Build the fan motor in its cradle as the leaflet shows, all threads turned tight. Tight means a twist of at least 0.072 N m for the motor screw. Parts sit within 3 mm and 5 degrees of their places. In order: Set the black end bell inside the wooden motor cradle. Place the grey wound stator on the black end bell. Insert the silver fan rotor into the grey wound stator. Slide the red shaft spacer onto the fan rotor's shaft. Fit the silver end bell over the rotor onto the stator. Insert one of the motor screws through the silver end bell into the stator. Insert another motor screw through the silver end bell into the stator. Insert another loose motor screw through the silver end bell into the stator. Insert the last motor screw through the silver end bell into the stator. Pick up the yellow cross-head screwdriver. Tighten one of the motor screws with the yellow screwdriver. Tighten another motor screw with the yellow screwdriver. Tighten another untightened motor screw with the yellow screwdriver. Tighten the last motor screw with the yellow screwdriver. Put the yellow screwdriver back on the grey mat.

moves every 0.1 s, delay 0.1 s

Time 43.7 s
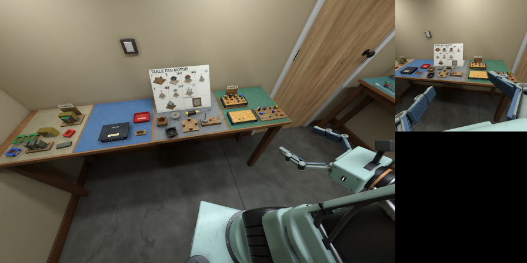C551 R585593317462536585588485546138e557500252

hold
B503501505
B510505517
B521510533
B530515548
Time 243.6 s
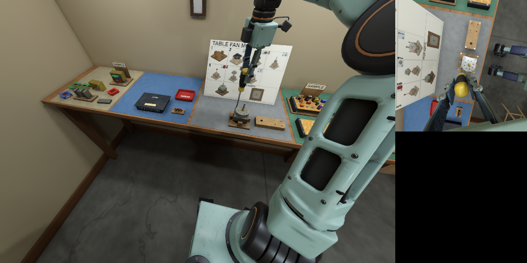C551 R550571383502600503502503400031e561513295

R500503501500556500500
R500503501500556500500
R501503500501557500500
R500503501501556500500
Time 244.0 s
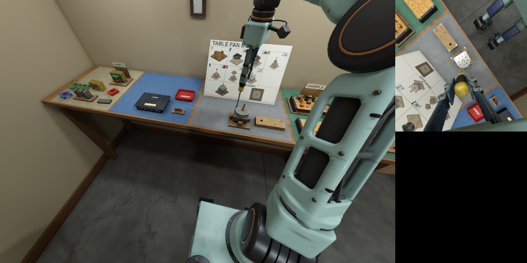C551 R550572383502600501428503431031e556512295

R500503501500555500500
R501503501500556500500
R501503501501556500500
R501503500501557500500e496499499
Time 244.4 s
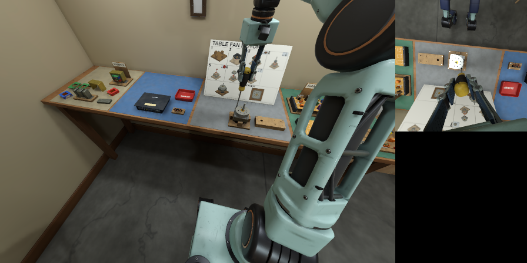C551 R550572383501600500400501506031e553512296

R500503501500556500500
R500503501500556500500
R500503500500556499500
R501503500500556500500
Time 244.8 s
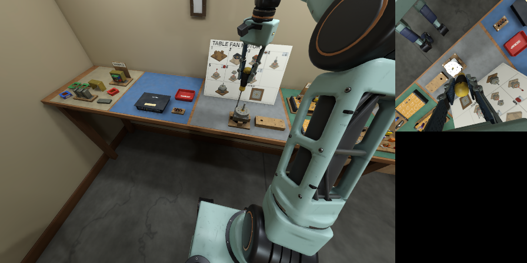C551 R550571383500600500436501577031e551511296

R501503500500556500500
R501503500500556500500
R500502500500556499500
R500502500500557500500
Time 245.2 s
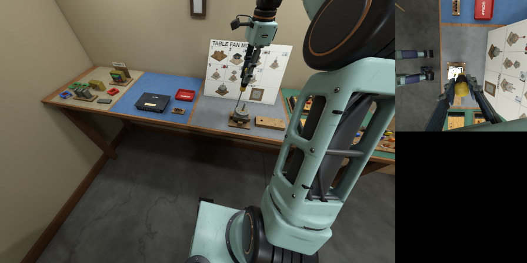C551 R550572383499600501514499599031e548511295

R500502500500557500500
R500502500500556500500
R500502500500552500500
R500502500500533500500
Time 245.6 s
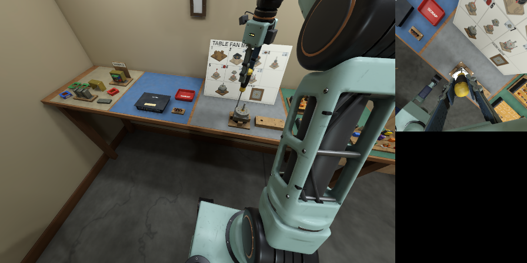C551 R550572383499600502581499559031e545510294

hold
hold
hold
R500499500500494500500
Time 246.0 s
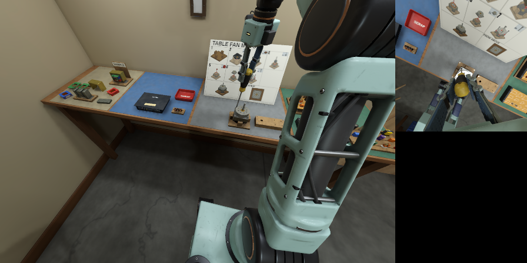C551 R550572383499600502587499550031e544510294

R500496500499484500500
R500495500499469499500e507502503
R500498500500455499500
R501500500500448500500
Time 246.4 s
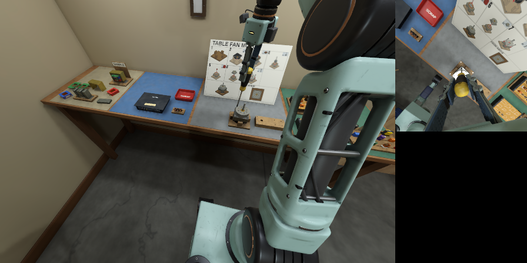C551 R550570383500600501557499582031e546510295

R500500500499447500500
R500500500499446500500
R500500500500446499500
R500499500500447499500
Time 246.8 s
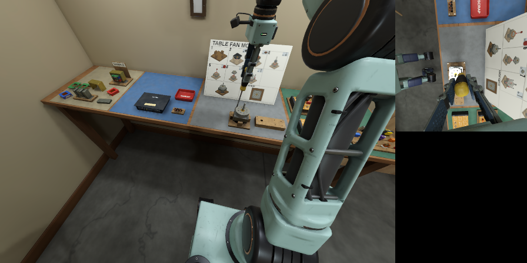C551 R550571383500600500481500598031e549511296

R500499500499446499500
R501500500499447500500
R501501500499446500500
R500500500500446500500
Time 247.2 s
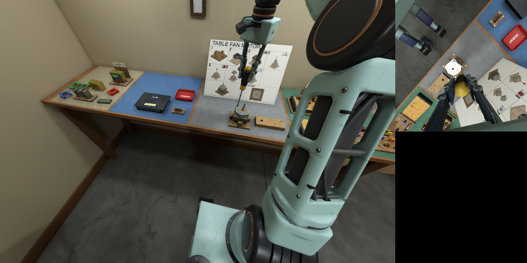C551 R550570383501600500416501554031e551512296

R500500500500447499500
R500499500499446499500e509501499
R500500500499447499500
R500500500499446500500
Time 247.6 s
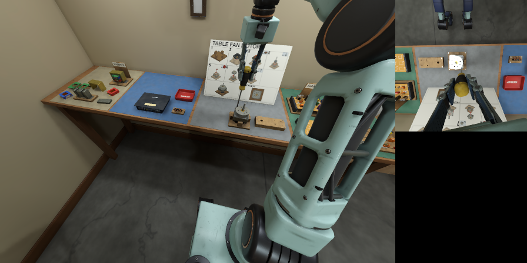C551 R550571383503600500403503477031e554512296

R500499500500446500500
R500500500500446500500
R500500500500447499500
R500500500499446499500
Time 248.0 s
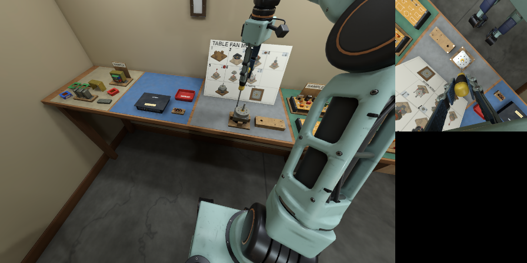C551 R550571383503600502449503414031e557512295

R500500500499446500500
R501500500499446500500e512504500
R500500500500446500500
R499500500500447500500
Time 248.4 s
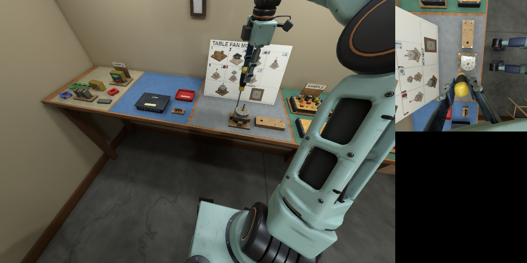C551 R550571383502600503528502404031e562513295

R500500500500450499500
R500501500500468499500
R500502500500489500500
R500504500
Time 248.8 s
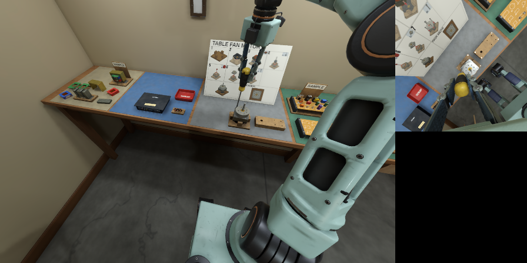C551 R550571383501600503569502428031e564514295

R500504500500504500500
R500504500500523500500
R500504500500544500500
R500503500500554500500
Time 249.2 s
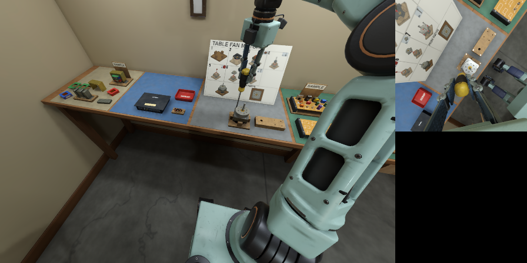C551 R550572383502600503542502409031e562513295

R500503501500555500500
R500503501500556500500e493499501
R500503500501556500500
R501503500501556500500
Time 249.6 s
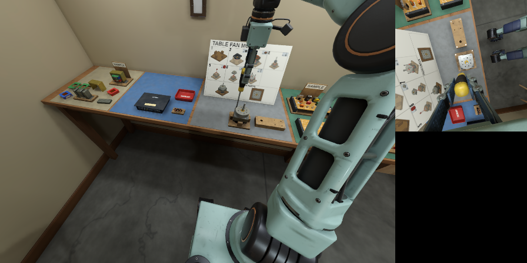C551 R550572383503600502463503407031e559512295

R501503501501557500500
R500503501500556500500
R500503501501556500500
R500503501501556500500
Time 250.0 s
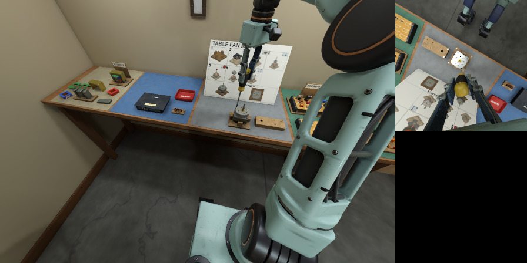C551 R550572383502600501406502465031e555512296

R501503501501556500500
R501502501500556500500
R501502501500557500500
R500502500501557500500
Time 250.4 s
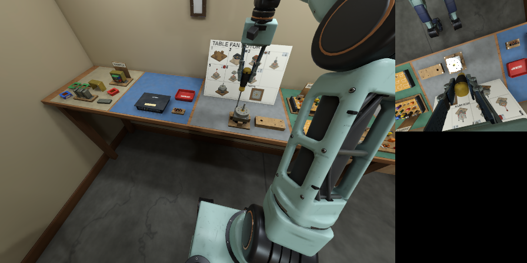C551 R550572383501600499411501546031e552512296

R500502500501556499500
R500502500500556500500e496500500
R501502501500555500500
R501502500500556500500
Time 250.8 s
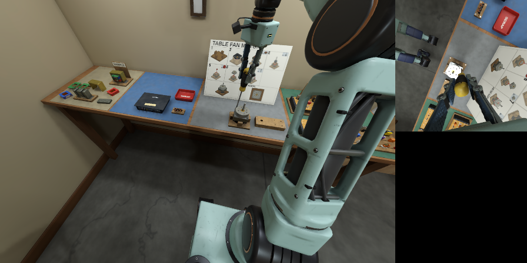C551 R550572383500600500473500596031e549511296

R500502500500556500500
R500502500500557500500
R500502500500556500500
R500502500500555500500
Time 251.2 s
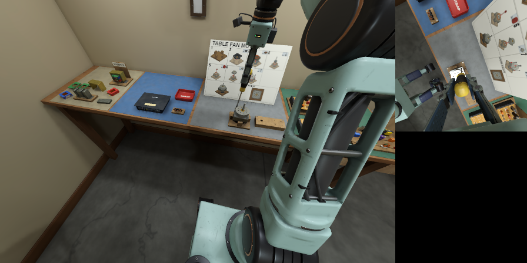C551 R550572383499600501553499585031e546510295

R500502500500552500500
R500502500500533500500
hold
hold
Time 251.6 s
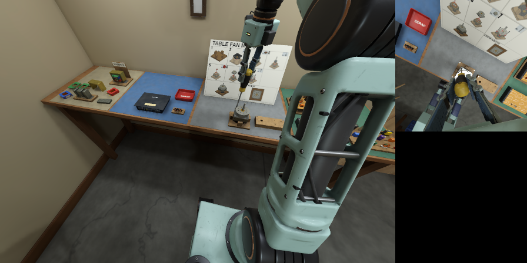C551 R550572383499600502587499550031e544510294

hold
R500499501500494500500
R500496501500485500500
R500495500500469499500
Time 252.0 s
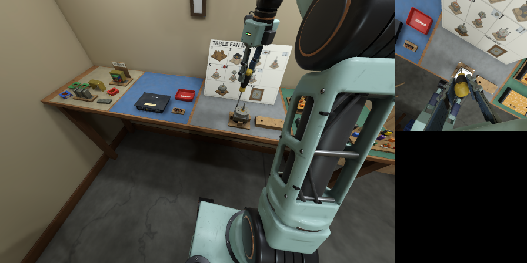C551 R550571383499600502581500558031e545510295

R500497499500454499500
R500500500499448499500
R500500500499447500500e510503504
R500500500499447500500
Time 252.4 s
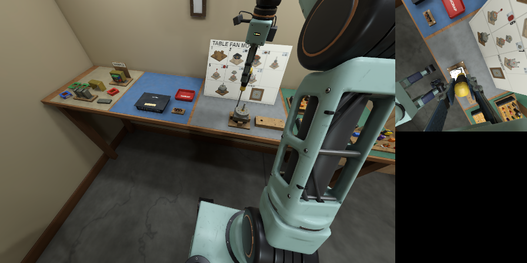C551 R550571383500600500521500598031e547511295

R501499500500446500500
R500500500500445499500
R500500500499446499500
R500500500499446499500
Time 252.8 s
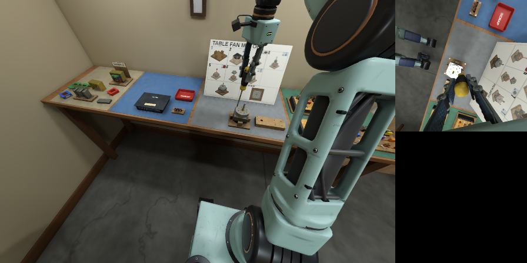C551 R550570383501600500444501583031e550511296

R501500500499447500500
R500500499499447500500
R500500500500447499500
R500500500500446499500
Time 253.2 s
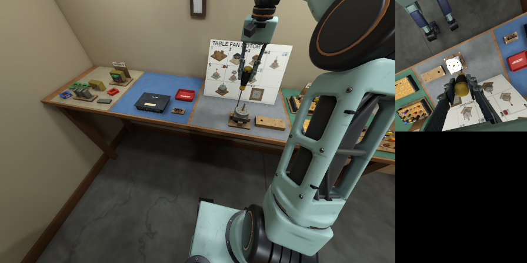C551 R550571383502600500402502517031e552512296

R501499500500446500500
R500500500499446500500e511501499
R500500500499446499500
R500500500500447499500
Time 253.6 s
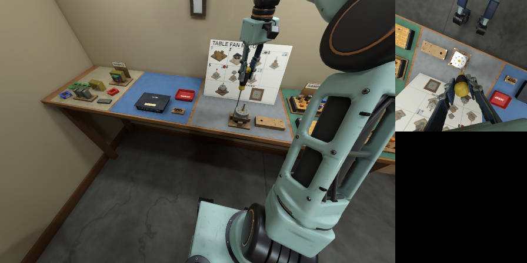C551 R550571383503600501420503441031e556512296

R500500500500446500500
R500500500499447500500
R500500500499446499500
R500500500500447499500
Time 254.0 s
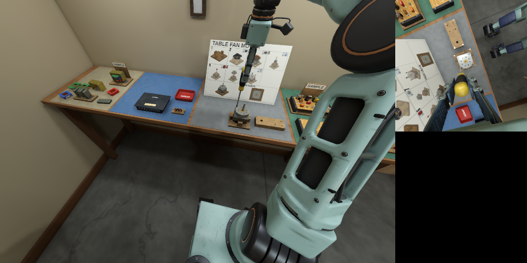C551 R550571383503600502488503401031e559513295

R500499500500447500500
R500500500499446500500
R500500500499450500500e513506502
R500501500500469500500
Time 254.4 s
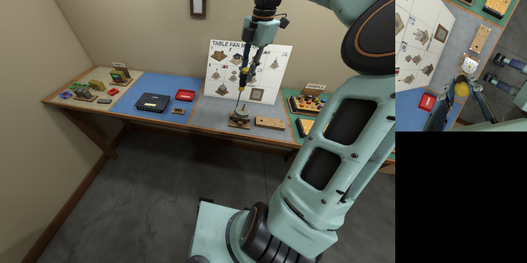C551 R550571383501600503561501421031e564514296

R501502500500489500500
R499504500
R499505500500504500500
R500504500500523500500
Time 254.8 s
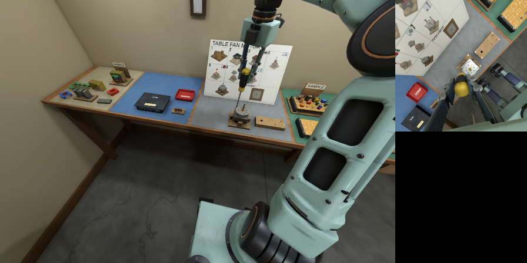C551 R550571383501600503567502426031e565514296

R500504500500543500500
R500503500500554500500
R500503500501556500500
R500503500501557500500
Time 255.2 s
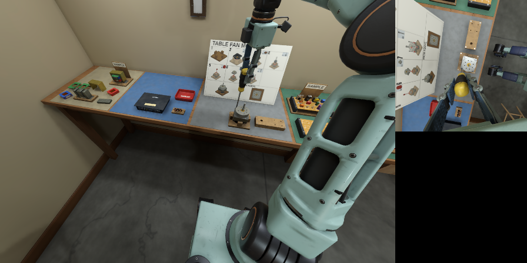C551 R550572383502600503502503400031e560513295

R500503501500556500500
R501503501500556501500
R501503501501556500500
R500503500501556500500
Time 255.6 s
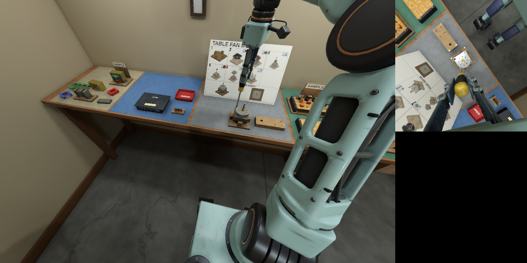C551 R550572383502600501428503431031e556512295

R500502501500556500500
R501502501500555500500e496500502
R500502501501556500500
R500502500501556500500
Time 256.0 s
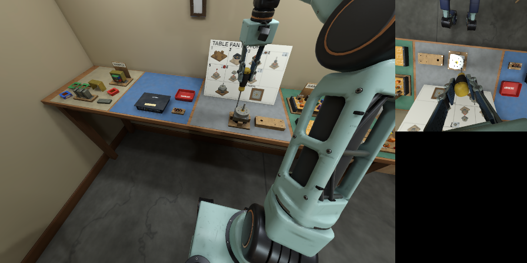C551 R550572383502600500400502505031e553512296

R500502500501557500500
R501502501500557500500
R501502501500556500500
R500502500500556500500
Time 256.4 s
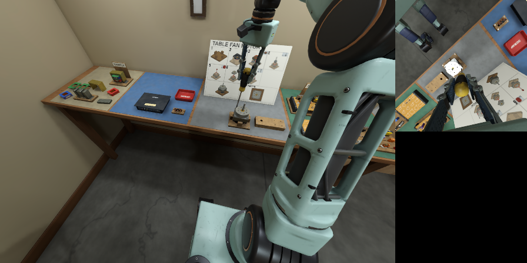C551 R550572383500600499436501577031e550512296

R500502500501556500500
R500502500500556500500
R500502501500556500500
R500502500500556500500
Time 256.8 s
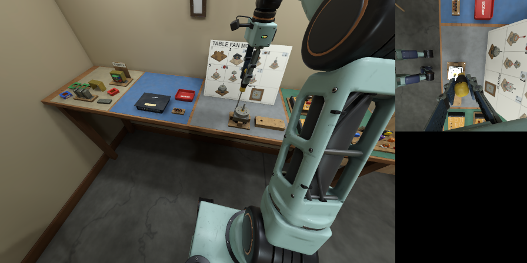C551 R550572383499600500514500599031e547511296

R500502500500557500500
R500502500500557500500e496499497
R500502500500552500500
R501502500500534500500
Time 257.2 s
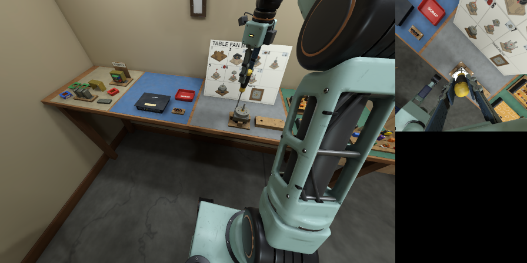C551 R550572383499600502581499559031e545510295

hold
hold
hold
R500499500500494500500
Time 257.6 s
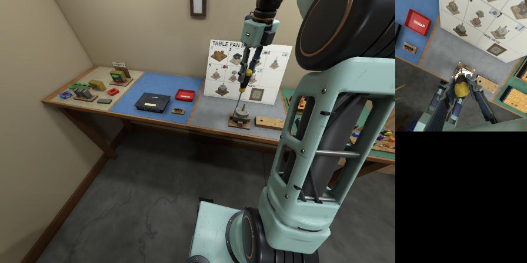C551 R550572383499600502587499550031e545510295

R500496500500485500500
R500495500500469500500
R500497500499454499500
R501500500499448499500
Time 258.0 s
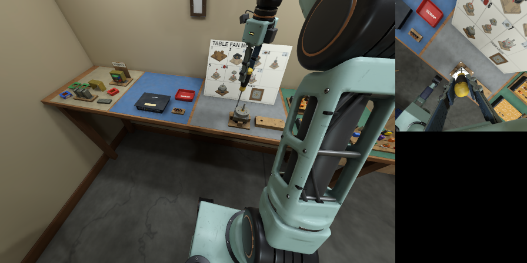C551 R550571383500600501557499582031e546510295

R500500500499447500500
R500499500500446500500
R500500500500446500500
R500500499500446499500
